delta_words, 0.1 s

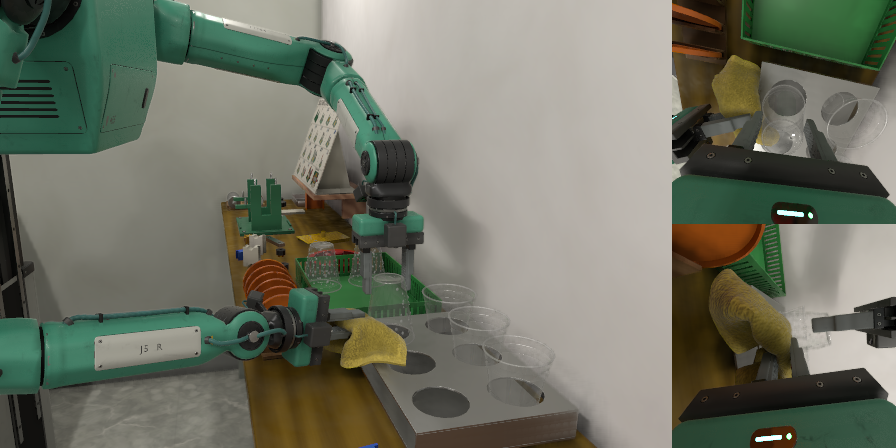R 33 365 823, 82 17 55, 14 -99 10, 16. L 87 314 865, 1 100 0, 97 -1 26, 59. Base. Camera 452, 0 23 97, 100 0 0

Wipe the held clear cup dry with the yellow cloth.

R down 1 tipaway 0 close 7 L left 1 down 1 away 1 cw 27 close 3 B500500500
